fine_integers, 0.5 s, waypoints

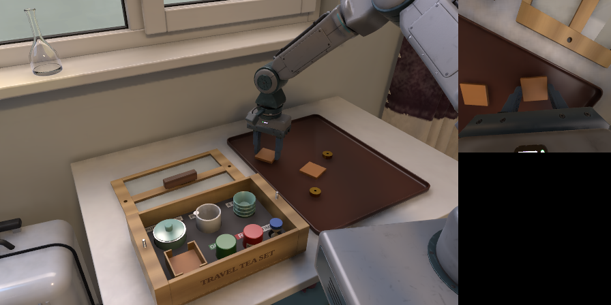R 608 204 28, 0 0 -100, 62 79 0, 53. Base. Camera -236 413 594, 83 -10 -55, -12 -99 -1
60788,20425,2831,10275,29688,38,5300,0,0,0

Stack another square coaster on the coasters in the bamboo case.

55691,23442,9160,11431,29554,-31,4492,-2,0,2
